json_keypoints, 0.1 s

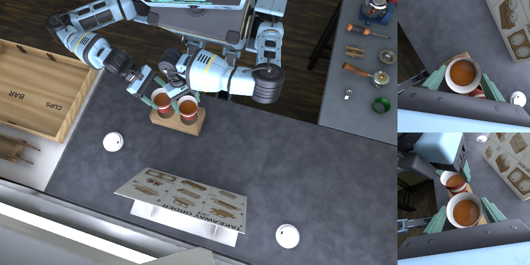R 428 -63 177, 14 76 -63, 98 -18 0, 79. L 430 44 176, 21 26 -94, 76 -65 -1, 79. Base. Camera 877 267 1198, -32 -14 -94, -30 95 -4
{"right": {"points": [411.0, -153.9, 252.9, 379.0, -53.9, 176.5, 476.5, -71.4, 176.9]}, "left": {"points": [404.4, 13.1, 289.2, 467.4, 11.9, 175.7, 392.0, 76.2, 176.3]}, "base": [0.0, 0.0, 0.000]}

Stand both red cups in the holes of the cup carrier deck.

{"right": {"points": [411.8, -153.6, 231.8, 381.1, -53.7, 155.5, 476.3, -71.0, 155.9]}, "left": {"points": [402.2, 13.8, 267.3, 465.7, 13.4, 154.6, 392.0, 76.2, 154.4]}, "base": [-0.1, 0.0, 0.000]}
